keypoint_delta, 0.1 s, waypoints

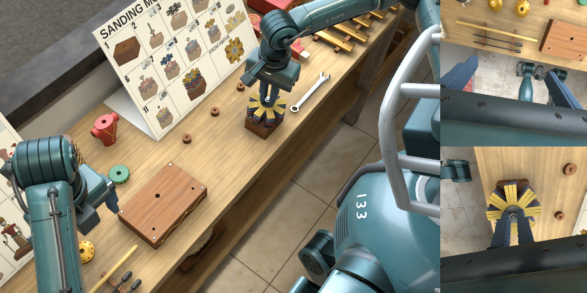R 126 849 707, 0 100 0, -87 0 49, 12. L -203 698 302, 0 100 0, 63 0 77, 110. Base. Camera 952, 1 83 56, 100 -2 0

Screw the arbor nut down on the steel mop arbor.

R500500500512499494487499507 L501500500 B500500500
